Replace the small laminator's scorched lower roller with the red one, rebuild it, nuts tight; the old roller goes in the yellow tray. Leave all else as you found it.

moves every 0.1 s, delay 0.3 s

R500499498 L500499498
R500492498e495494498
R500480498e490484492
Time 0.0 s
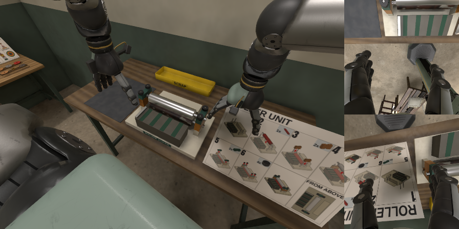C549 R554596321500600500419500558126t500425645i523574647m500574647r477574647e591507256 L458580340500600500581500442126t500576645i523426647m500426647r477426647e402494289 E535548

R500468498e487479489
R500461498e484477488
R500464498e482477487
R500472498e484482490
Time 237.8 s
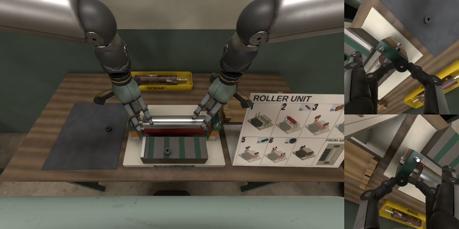C555 R544609325500600500415500447021t500480644i523589639m500519646r477587640e605508291 L468608325500600499447501585021t500520645i523411640m500482646r477410639e404510296 E500555

R501499500501551500500t500512496i500497502m500479492r500497501 L500499499500551500500r500502501
R501499501500551499500i500497501m500480492 L500499499500551500500t500493498i500503502m500508497r500503502e506492497
R501499501500552499500t500509497i500498501m500485495 L500500499500551500500t500495498m500505498r500503501
R501499500500553500500t500503499i500500499m500495499r500501500e503506502 L500499499500552500500t500498500i500499499m500502500r500501500
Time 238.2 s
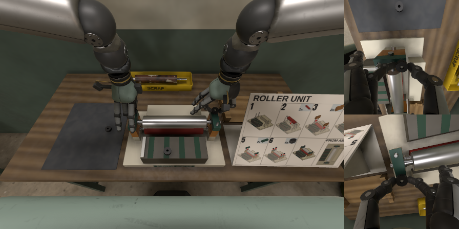C555 R544609325500600500402500522022t500480644i523584643m500519646r477581644e606510292 L468608325500600500523500597022t500521645i523415642m500482646r477415642e405507295 E500555

R501500500500549500500t500500499i500502499m500501500 L499499498500548500500t500501500i500499499m500500501r500498499
R501500500500529500500t500499500 L499500498500529500500m500499500
R500499499500508500500m500502500 L499500499500508500500t500501500
R499499499500480500500t500499500 L500499499500480500500m500499499
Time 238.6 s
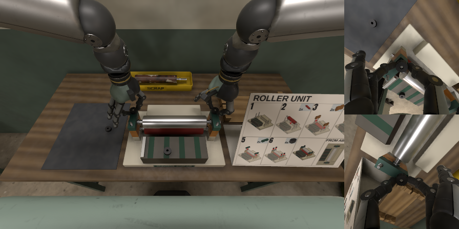C555 R544609325500600499445500584022t500479644i523582643m500519646r477581644e607513293 L468608325500600500584500554023t500521645i523417643m500481647r477418643e407504294 E500555

R498499499500459500500t500497500m500503500e495494500 L500499498500459500500t500503500m500497500e500504503
R499499499501450500500t500496500m500504500 L500500499500450500500t500505500i500494496m500495500r500494496
R500499498501449500500t500496500e496493498 L500499499501449500500i500488492r500490493
R500500498500448500500i500505497r500506496 L500499499501448500500i500487491r500487490
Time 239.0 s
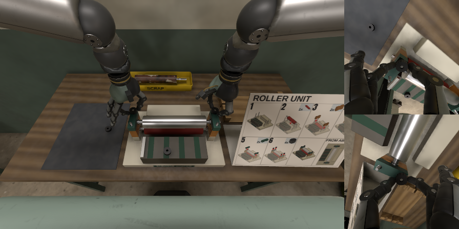C555 R544609325500600499441501581026t500477644i523584643m500521646r477581644e607514294 L467608325500600500581500558026t500523645i523416642m500480646r477415642e407504293 E500555

R500499498500448500500i500512492m500502500r500512493e496494499 L500499499500448500500i500489492m500498500r500489492e499506504
R500499499500450501500i500513491r500513492 L500500499500449500500i500492494r500492493
R500499499500449501500i500513491r500513491e496493498 L501499499501449500500i500495496r500495496
R500500499500449500500i500509493r500509493 L501499499500449500500r500498498
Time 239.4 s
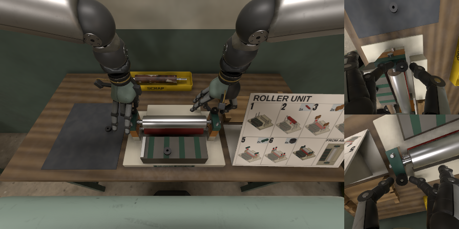C555 R544609325501600500401501517033t500473645i523586641m500524646r477583643e606511293 L467608325500600500517500599035t500527645i523404635m500475646r477405635e405506295 E500555

R499499499500448500500t500501500i500506495m500499500r500509493 L500500499500448500500t500498500i500499499m500501500
R500499499500448500500t500504500m500496500e496494498 L500500499500449500500t500494500m500505500e499506503
R500499499500452501500 L500499499500453500500
R500499498500471500500t500504500m500496500 L500498499501471500500t500495500m500505500
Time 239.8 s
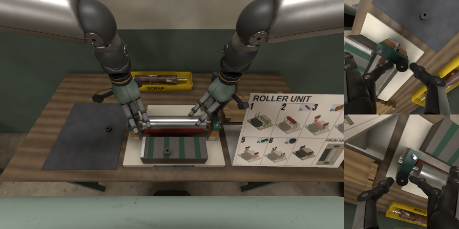C555 R544609325500600500418500443035t500473645i523600631m500525646r477598633e605508292 L468608325500600500443500582036t500528645i523398630m500474646r477400632e404509296 E500555

R501499498501490500500t500502500m500499500 L500499499500490500500t500497499m500503499
Rt500505499i500499501m500492498r500499501 Lt500491497i500501500m500512496r500499499
R500500499t500512496i500494505m500481493r500496503 L500500499500500500500t500486495i500504503m500520492r500503502
Rt500519493m500471487r500494505 Lt500484494i500506505m500522491r500506505
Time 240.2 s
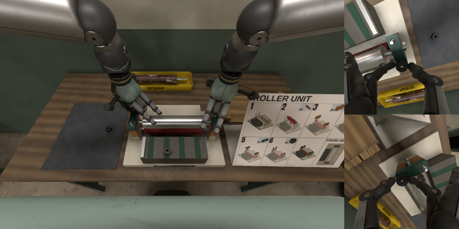C555 R544609325501600500460500408028t500477645i523602629m500522646r477602630e604506291 L468608325500600500409500541026t500523645i523399631m500479646r477400632e403511297 E500555

R500499500500504500500i500494505m500472487r500494505 L500499498500504500500i500506504r500506505
R500499500500522500500i500494505m500473488r500494505e499501502 L500499498500522500500i500504503m500520493r500504503
R500499500500541500500t500515494i500493505m500475489r500494505 L500499499500541500500t500487495i500503502m500519493r500504502
R500499500500550500500t500513495i500493505m500477491r500493505 L500499498500550500500t500487496i500501501m500517494r500503502e505492498
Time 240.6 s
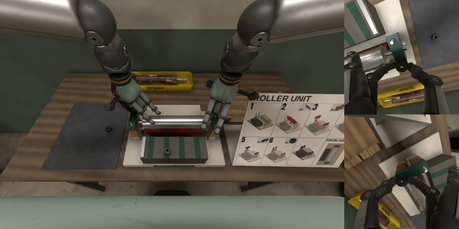C555 R544609325500600500460500408020t500481644i523598633m500518645r477598633e604506290 L468608325500600500409500541021t500520644i523406637m500482645r477406636e403512297 E500555

R500499500500553499500t500512496i500494504m500479492 L500499498500552500500t500488496m500516494r500503502
R500499500500553499500t500511496i500493504m500479492e500506504 L500499499500552500500t500489497m500514495r500505503
R500499500500552500500m500480493r500497502 L500499499500551500500t500490497m500513496r500504502
R500499501501552500500t500510497m500481493r500497502 L500499499500551500500m500512496e505493498
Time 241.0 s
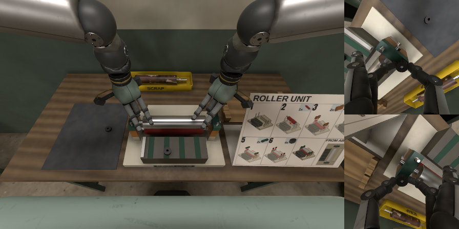C555 R544609325500600500415500447020t500481644i523590639m500519646r477591639e605508291 L468608325500600500448500586021t500521645i523411640m500482646r477410639e404510296 E500555

R500499501500552499500t500509497i500496502m500483494 L500499499500551501500t500491497m500511496r500503501
R501499501500552499500i500495502m500484494e500505503 L499499499500552500500t500492498m500510497r500504502
R501500501500553499500t500506498i500497501m500489496 L499500499500552500500t500494498m500507498
R501499501501552499500t500502499i500501500m500496499r500501500 L500499499500550500500t500498499m500502499r500499500e506492497
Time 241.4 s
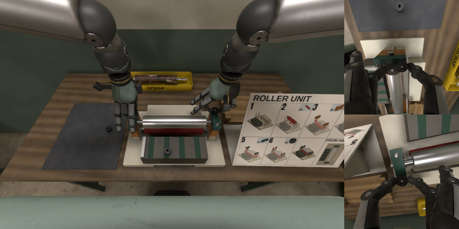C555 R544609325500600500402500521021t500480644i523584642m500519646r477587641e606511292 L468608325500600500522500598022t500521645i523411640m500482646r477415642e405507295 E500555

R502499501501549500500t500500499i500504498m500501500 L500499499500547501500t500500499m500499500r500497499
R502500500500531500500t500500499 L500500499500531500500t500501500
R501500500500508500500m500501500 L500500499500508500500m500499500r500499499
R499499499500481500500t500499500m500501500e497495500 L499499498500480500500t500501500
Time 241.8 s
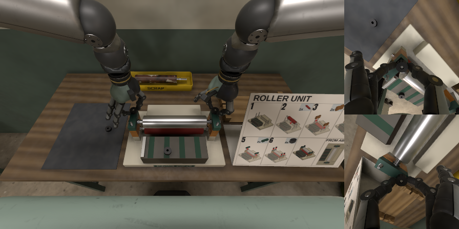C555 R544609325500600500444500583022t500479644i523582643m500519646r477587641e607513294 L468608325500600500584500555024t500522645i523411640m500481646r477417643e407504294 E500555

R499499499500459500500t500498500m500503500 L500499498500459500500t500503500m500497500
R499499499500451500500t500495500i500506497m500504500r500507495 L500499499500450500500t500505500i500496497m500495500r500494496
R500499499500450500500t500494501i500511493m500504500r500508495e496494498 L500500499501449500500i500493495r500488492e498507503
R500499498500449501500t500496501i500513491r500514490 L500500499501449500500i500490492r500487491
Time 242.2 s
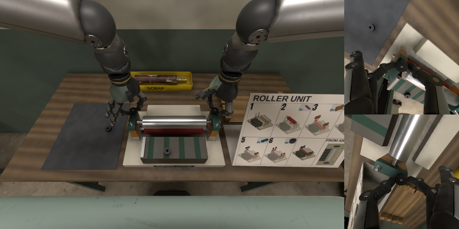C555 R544609325500600499441500581026t500478644i523584642m500521646r477585642e607514293 L467608325500600500581500558026t500523645i523411640m500479646r477415642e407503293 E500555

R500499498500447501500i500511492e497493497 L501499499501448500500r500489492
R500499499501449500500i500508493m500501500r500506495 L500499499500449500500r500493494
R500499499501449500500i500505496r500505495 L500499499500449500500i500496497r500495496e498506504
R500500498500448500500i500502498r500504496 L500500499500448500500
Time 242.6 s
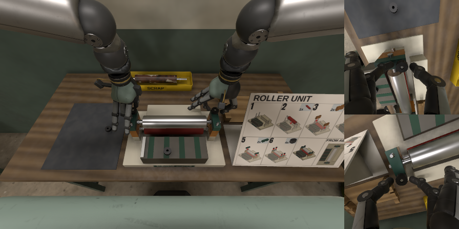C555 R544609325500600499401500517035t500473645i523595635m500525646r477594636e606511293 L468608325500600500517500598035t500527645i523404635m500475646r477404634e406506295 E500555

R500500499500449500500t500502500m500499500r500505496e494493499 L501499499501449500500t500498500i500494494m500501500
R500499499500449501500t500505500m500496500 L500499499501449500500t500495500m500504500
R500499498500452501500t500505500 L500500499500452500500e498504502
R500499498500470500500t500505500m500496500 L500500499500470500500t500495500m500504500
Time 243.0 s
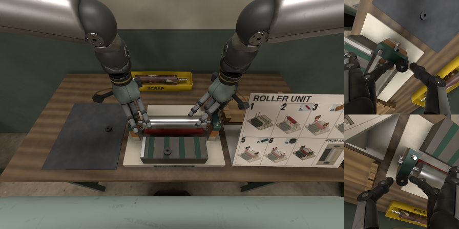C555 R544609325500600500418500443036t500472645i523600631m500525646r477601631e605508292 L468608325500600500444500583035t500528645i523402633m500475646r477397629e404509296 E500555

Rt500505500m500496500 L500499499t500495500m500504500
Rt500505500m500496500 Lt500495500m500504500
Rt500501500m500499500 Lt500500499m500504500
Rt500508497i500501499m500488496r500498502 Lt500493497i500497497m500510496r500501501
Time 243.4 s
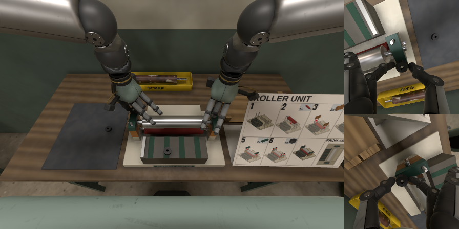C555 R544609325500600500460500408027t500477645i523600632m500522646r477603629e604506290 L468608325500600500408500540027t500523645i523402633m500479646r477397629e404511297 E500555

Rt500515494i500498502m500476490r500495504 Lt500485494i500499500m500522491r500504503
R500500499t500520491i500495504m500469485r500492506 Lt500478491i500503502m500530485r500507506
Ri500493505r500493505 Li500505504m500529486
Rt500520492i500493505m500470486r500494505 Lt500479491i500506505r500506505
Rt500520492i500493505r500493504 Li500507505m500529486r500506505
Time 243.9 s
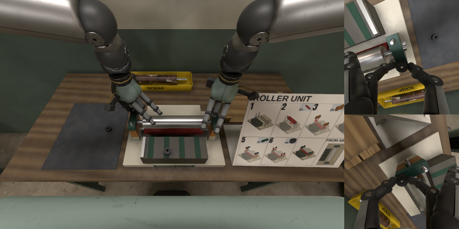C555 R544609325500600500460500408022t500480645i523598633m500519646r477600632e604506290 L468608325500600500409500541022t500521644i523402634m500482646r477400632e404511297 E500555

Ri500493504r500493504 Li500505503r500506505
Ri500494504r500493504 Li500503502
R500499498500511500500t500525489m500463480r500493504 L500498499500511500500t500475488i500504502m500536480r500503502
R500499499500532500500t500526488i500495502m500462479r500493504e500503502 L500498498500532500500t500473487i500505503m500537478
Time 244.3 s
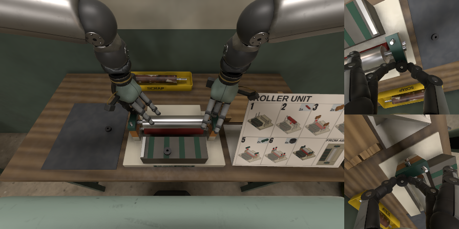C555 R544609325500600500460500408021t500481644i523590639m500519646r477591638e604506291 L468608325500600500409500541021t500520644i523410639m500482646r477407637e404511297 E500555

R500499499500547500500i500498501r500493504 L500499498500547500500m500538478
R500499499501551499500t500522490i500498501m500465482r500493503 L500498498500551500500i500504502r500499499
R499499499500551499500t500524488i500496502m500463480e500506504 L500498498500551500500e504492498
R500499499500551500500i500497501r500497501 L500499499500551500500
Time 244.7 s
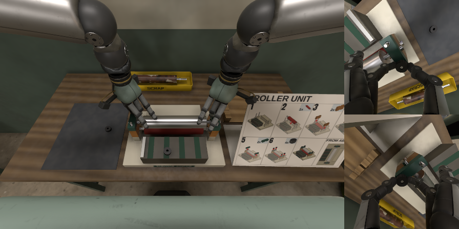C555 R544609325500600500433500425020t500481644i523583643m500519646r477583643e604506291 L468608325500600500426500567020t500520644i523414642m500482646r477413641e404510296 E500555

R500499500500552500500t500524489 L500498499500552500500i500503501m500537479
R500499500500552499500i500498501m500464481e500506504 L500498498500552500500e505493498
R500499500500551499500 L500498499500551500500
R500499500501551499500 L499498498500551500500t500474488i500503501
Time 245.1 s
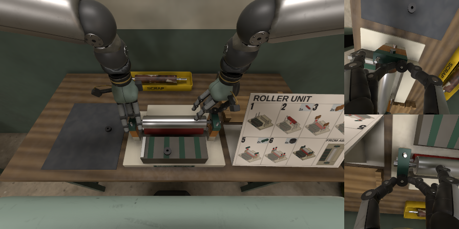C555 R544609325500600500400500493020t500481644i523580644m500519646r477577645e606509292 L468608325500600500494500600020t500520644i523418643m500482645r477415643e405508295 E500555

R500499501500551500500t500512495i500499500m500481492e501505503 L500498498500551500500t500486495i500501500m500520492r500498499e506492497
R501499501500552500500t500501500i500501499m500499500 L500498499500551501500t500499500i500499500m500501500r500499500
R501499501500540499500t500500499m500501500 L499498498500540500500t500501500m500499500
R501499500500520499500t500500499 L499499498500520500500
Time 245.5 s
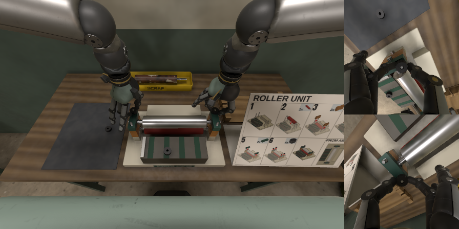C555 R544609325500600500424500565020t500481644i523579645m500519646r477577645e607513293 L468608325500600500565500576020t500520644i523421645m500482646r477416643e406505294 E500555

R500500500500494500500m500501500 L499499498500494500500t500500499m500500499r500501500
R500500499501468500500t500500499i500502499r500502499e497495499 L500499499500468500500t500500499i500499499m500499499r500499500
R500499499501453500500t500496500i500503499m500505500r500503499 L500500499500453500500t500503500i500495497m500495500r500497498
R499498499500448500500t500494500i500511494r500514493 L500500499500448500500t500505500i500487492r500489493e499506504
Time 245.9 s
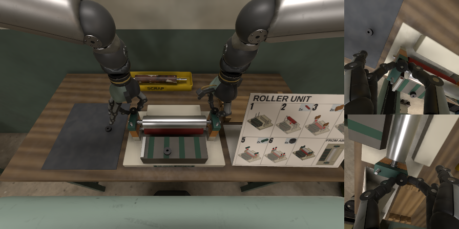C555 R544610325500600499459501591026t500478645i523580644m500521646r477577645e607514294 L467608325500600500591500540026t500523645i523420644m500480646r477415643e407503293 E500555

R499499499500448500500t500495501i500514492r500517491 L500499499501448500500t500504500i500485491r500489492
R500500498500449501500i500513491r500516490e496493498 L500499499501449500500i500485490r500490493
R501500498500448501500i500512491r500511492 L501499498500448500500t500501500i500489492r500495496
R500499498500449500500i500509493 L500499499500449500500m500499500r500495496
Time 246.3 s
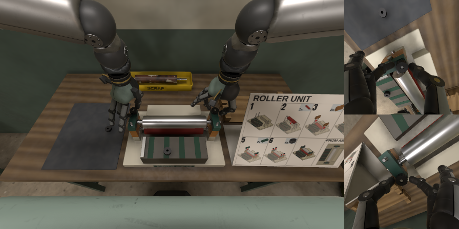C555 R544609325501600500411501545033t500475644i523586641m500525646r477585642e606512293 L467608325500600500546500589032t500526645i523412640m500476646r477410639e406505294 E500555

R500499499500449500500r500508493e495494499 L500500499501450500500i500496497e499506503
R500499499500449500500 L500500499501449500500r500496497
R500499499500448500500t500504500i500501499m500498501r500505495 L501499499500448500500t500497500i500499499m500503500r500494494
R500499498500448500500t500505500m500494501e496493498 L500499499500448500500t500496501m500506501e499507503
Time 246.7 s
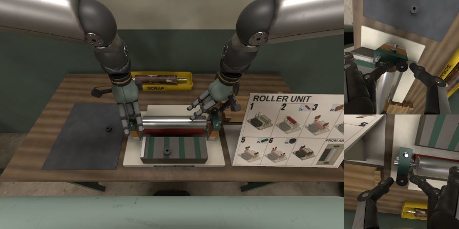C555 R544610325500600500405500470036t500473645i523601631m500526646r477597634e605510292 L467608325500600500470500595035t500527645i523399631m500475646r477404635e404509296 E500555

R500500499500460501500t500505500m500496500r500502498 L500499499500460500500m500504501
R500499499500480501500t500505500m500494500 L500499499500480500500t500496500m500504500
Rt500505500m500494500 Lt500495500m500505500
Rt500506498i500501499m500489497r500503497 Lt500493498m500510497
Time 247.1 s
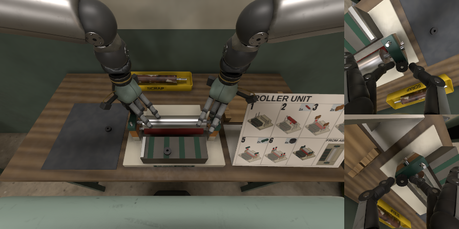C555 R544609325500600500452500412030t500476645i523601630m500523647r477599632e604506291 L468608325500600500413500549029t500525645i523399631m500478647r477399630e404511297 E500555

Rt500519492i500498501m500470486r500500499 Lt500480492i500501501m500529487r500502502
Rt500527486i500495504m500459475r500496503 Lt500470484i500504504m500543473r500504504
R500499499501504500500t500524488i500493505m500463479r500494504 L500499499501504500500t500471485i500507506m500541474r500506505
R499499499501523499500t500524489i500494504m500464480r500495504 L500499499500523500500t500476489i500508506m500535481r500506505
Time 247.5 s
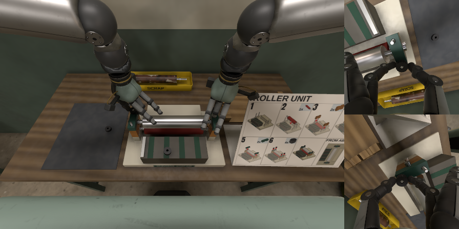C555 R544609325500600500460500408024t500479645i523601631m500520647r477599632e604506291 L468608325500600499408500540024t500522645i523399631m500481647r477398629e403511297 E500555

R499498499500543499500i500497502m500464481r500497502e499503504 L500499499500543500500t500475488i500506505m500537479r500506505e504494499
R499498499500553500500t500524489i500499500m500463479 L500498499500552500500t500479491i500506504m500531484r500507505
R499498500500550500500r500499500 L500498498500549500500i500506504r500507504
R499498500500532500500m500463480r500498501 L500498499500532500500t500478490m500533482r500507504
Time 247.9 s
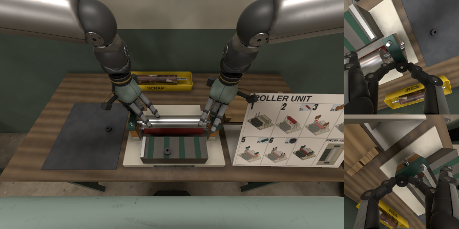C555 R544610325501600500440500420021t500480644i523589640m500519646r477590640e604507291 L468608325500600499420500561020t500520644i523406637m500483646r477404634e403511297 E500555

Ri500503498r500496502 Lt500476489i500505503m500535480r500507504
R500498500501502500500r500494503 Lt500477489r500506504
Lm500534481r500506503
Rr500495503 Lt500477490i500503501r500506503
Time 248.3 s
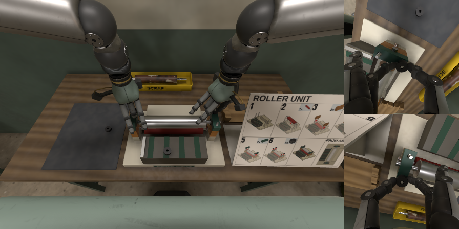C555 R544610325500600499406500465021t500480644i523585643m500519646r477588640e605509292 L468608325500600500466500594019t500520644i523412641m500483646r477412639e404509296 E500555

Rr500495502 Lr500506503
Li500503501
L500497499500501500500i500504502
Rt500523490r500498501 Li500505502
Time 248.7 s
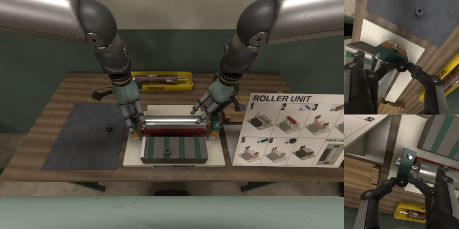C555 R544610325500600500406500466021t500481644i523585643m500519646r477582643e606510292 L468608325500600500465500594019t500520644i523416643m500483646r477419643e404509296 E500555

hold
hold
R499498501500522499500e497499502 L500498499500522500500e504493498
R500498501500543499500 L499498499500543500500
R500498501501547499500 L499497499500547500500
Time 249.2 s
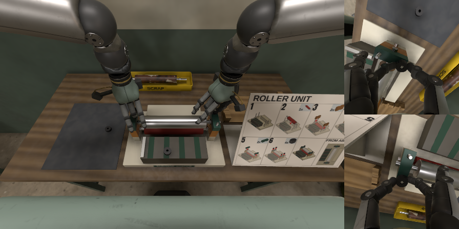C555 R544610325500600500406500466021t500480644i523585642m500519646r477578645e606510292 L468608325500600499466501594019t500520644i523422645m500483646r477422645e404509296 E500555

R500498501501542499500e501504502 L500498499500542500500
R501499500500535500500m500465481 L500498499500535500500
R501499499500527500500t500520492m500470485 L500498498501527500500
R500499499500515500500t500521491m500468484 L500498499501516500500
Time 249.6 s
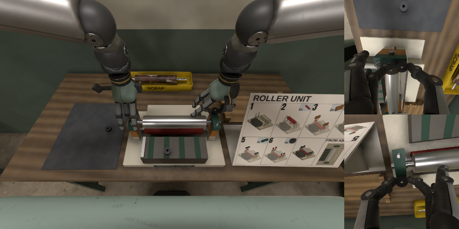C555 R544610325500600500401500512020t500481644i523585642m500518646r477577645e606511293 L467608325500600499512501599020t500520644i523423645m500483646r477422645e405507295 E500555

Rt500520491m500469484 L500498499500507500500
R500499499m500470485 Lt500478490m500534482
Rt500520492
R500499499500503499500
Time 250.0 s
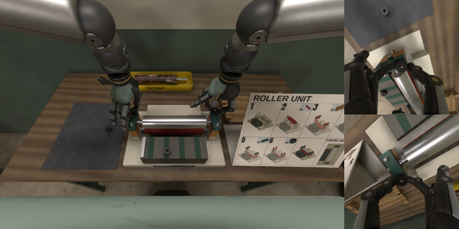C555 R544610325500600500413500549020t500481644i523585642m500518646r477577645e607512293 L467608325500600500548500588020t500520644i523423645m500482646r477422645e405506294 E500555

R500499499500514499500
R500499499500525500500e500501501
R501499499500528500500t500519492m500471486
R500499499500525500500m500472486
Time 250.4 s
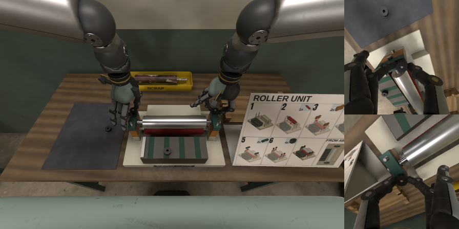C555 R544610325500600500414500550020t500481644i523585642m500518646r477577645e607512293 L467608325500600500549500587021t500520644i523423645m500482646r477422645e406506294 E500555

R500499499500521500500
R500499499500517499500
R500499499500510499500 Lm500533482
hold
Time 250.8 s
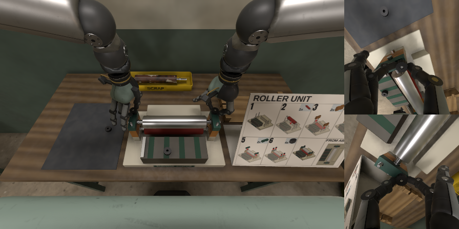C555 R544610325500600499437500578020t500480644i523585642m500518646r477577645e607513293 L467608325500600499549500587021t500520644i523423645m500482646r477422645e406506294 E500555

hold
Rt500510496i500502499m500485494 Lt500489496m500518493
R500499499500502500500t500499500i500501500m500499500 Lt500500499m500501500
Rm500501500 Lt500501500m500499500
hold
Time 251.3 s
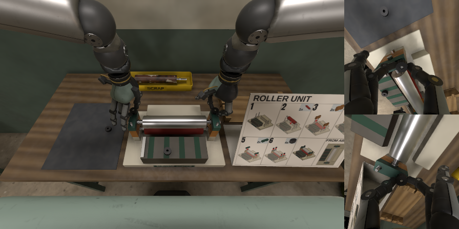C555 R544610325500600499449501586020t500480644i523586642m500518646r477577645e607514294 L467608325500600500549500587021t500520644i523423645m500482646r477422645e406506295 E500555

Rt500500499 Lt500501500
Rt500499500i500502499m500501500r500502499 Lm500500499
Rt500495500i500504497m500505500r500505498 Lt500505500i500498499m500496500r500498499
Rt500493500i500510493m500506500r500514493 Lt500506500i500488494m500494500r500488493
